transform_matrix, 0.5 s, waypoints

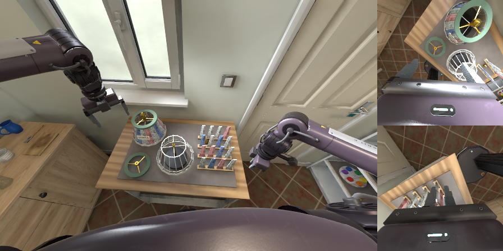R 323 -337 225, 0 1 -100, -84 55 0, 20. L 533 276 400, 0 0 -100, 49 -87 0, 110. Base. Camera 130 -10 807, 62 -7 -78, -11 -99 0
right matrix: -0.547 -0.837 0.000 0.323 -0.837 0.547 0.007 -0.337 -0.006 0.003 -1.000 0.225; gripper: 0.020
left matrix: 0.871 0.491 -0.001 0.533 0.491 -0.871 0.001 0.276 0.000 -0.002 -1.000 0.400; gripper: 0.110
base: 0.000 0.000 0.000

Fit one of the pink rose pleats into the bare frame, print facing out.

right matrix: -0.207 -0.978 0.001 0.380 -0.978 0.207 0.002 -0.247 -0.002 -0.001 -1.000 0.210
left matrix: 0.872 0.490 -0.001 0.534 0.490 -0.872 0.001 0.281 0.000 -0.002 -1.000 0.400
